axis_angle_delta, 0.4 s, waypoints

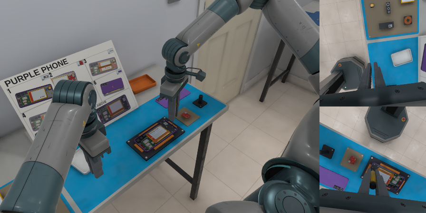R 512 40 933, 0 0 -100, -29 96 0, 14. L 477 391 976, 0 0 -100, 100 0 0, 9. Base. Camera 83 537 1545, 53 -53 -66, -70 -71 0

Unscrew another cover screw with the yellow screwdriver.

right position: 0.0 0.0 0.0; rotation: 0.00 0.00 -1.00 62.5; gripper: 0.0
left position: 0.0 0.0 0.0; gripper: 1.0
base: 0.0 0.0 0.0
